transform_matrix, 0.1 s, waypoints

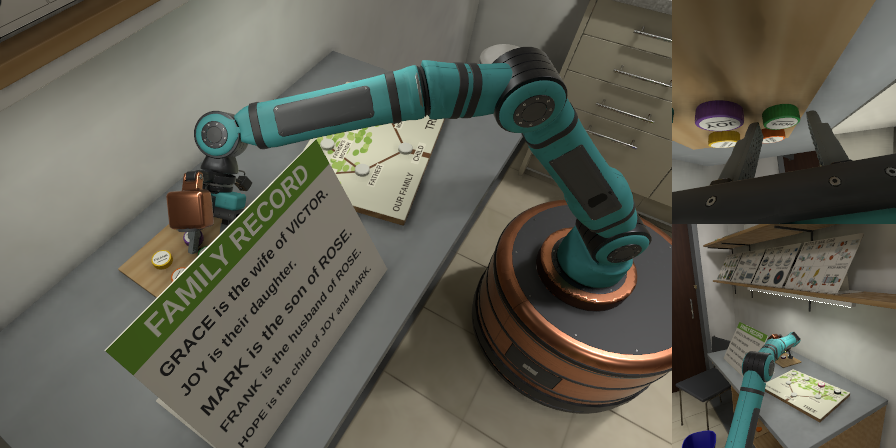R 1032 181 30, 22 65 -73, -95 32 0, 49. Base. Camera 782 695 763, 0 -61 -79, -100 3 -2
matrix: -0.237 -0.947 0.216 1.032 -0.693 0.321 0.645 0.181 -0.681 0.003 -0.733 0.030; gripper: 0.049
base: 0.000 0.000 0.000

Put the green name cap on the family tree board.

matrix: -0.232 -0.947 0.223 1.032 -0.694 0.321 0.644 0.181 -0.682 -0.005 -0.732 0.027
base: 0.000 -0.001 0.000
